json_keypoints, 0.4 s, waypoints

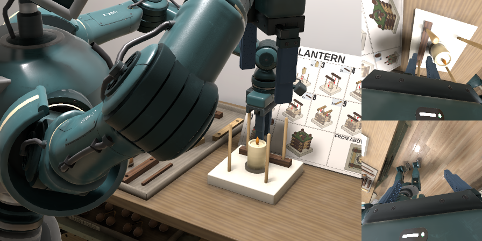R 312 -279 507, 0 0 -100, 0 -100 0, 110. L 567 295 102, 0 0 -100, -74 -67 0, 24. Base. Camera 17 -953 799, 23 87 -44, 96 -26 -1
{"right": {"points": [312.0, -278.6, 626.7, 312.0, -213.6, 506.7, 312.0, -343.6, 506.7]}, "left": {"points": [567.5, 294.2, 222.5, 551.0, 279.9, 102.5, 583.4, 309.2, 102.5]}, "base": [0.0, 0.0, 0.000]}

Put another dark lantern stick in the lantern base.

{"right": {"points": [312.2, -278.6, 626.3, 312.2, -213.6, 506.3, 312.2, -343.6, 506.3]}, "left": {"points": [552.8, 302.4, 299.4, 544.0, 296.2, 179.4, 558.8, 309.6, 179.3]}, "base": [-0.2, -0.1, 0.000]}
